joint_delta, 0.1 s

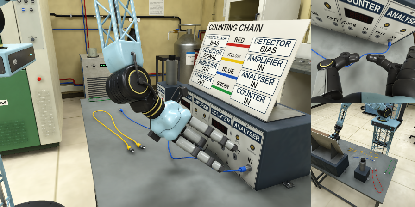R joints 27 55 -19 109 -64 -48 110, 705 -390 88, 70 8 -71, 25 -96 15, 17, tips 0 -22 157, 30 124 158, 0 19 160, -30 122 159. Torso joints 655. Camera 442 -917 418, 24 91 -33, 97 -26 0

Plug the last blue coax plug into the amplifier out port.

R499492492534428440457501t500500500i500501499m500500500r500503497
